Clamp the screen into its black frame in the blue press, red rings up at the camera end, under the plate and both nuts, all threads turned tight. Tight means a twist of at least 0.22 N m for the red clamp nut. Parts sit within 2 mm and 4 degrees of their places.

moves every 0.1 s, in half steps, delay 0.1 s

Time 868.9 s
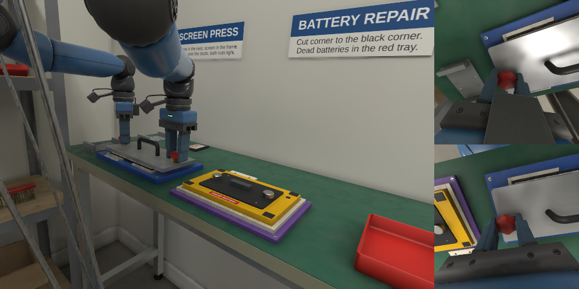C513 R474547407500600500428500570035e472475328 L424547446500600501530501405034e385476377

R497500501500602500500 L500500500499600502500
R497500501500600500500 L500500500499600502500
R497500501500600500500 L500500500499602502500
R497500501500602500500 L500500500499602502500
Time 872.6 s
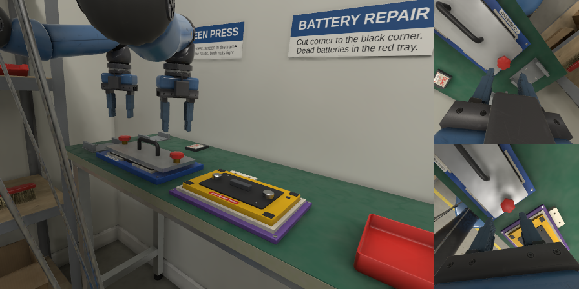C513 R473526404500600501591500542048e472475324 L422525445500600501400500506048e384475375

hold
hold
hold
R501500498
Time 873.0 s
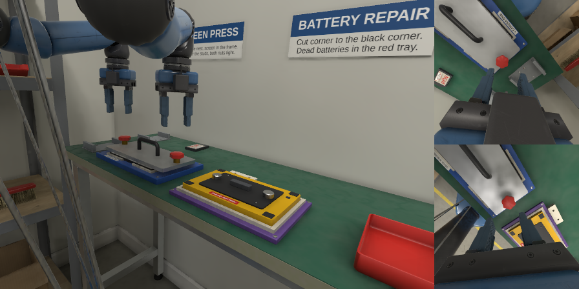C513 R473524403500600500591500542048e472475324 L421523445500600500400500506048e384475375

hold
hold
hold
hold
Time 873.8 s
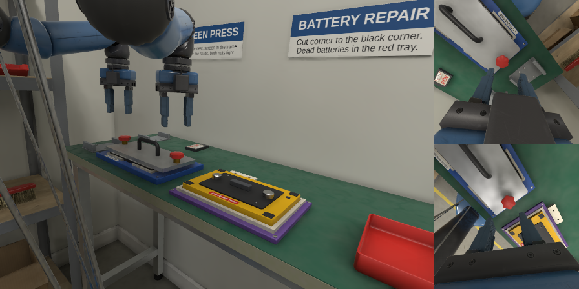C513 R473524403500600500591500542048e472475324 L421523445500600500400500506048e384475375

hold
hold
hold
hold
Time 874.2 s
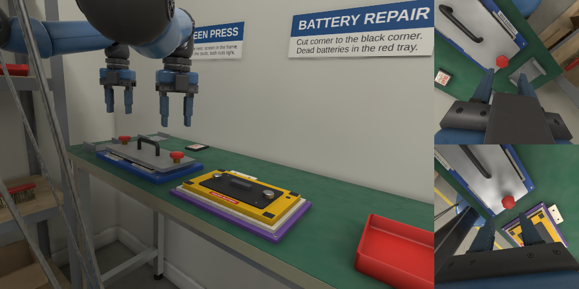C513 R473524403500600500591500542048e472475324 L421523445500600500400500506048e384475375

done
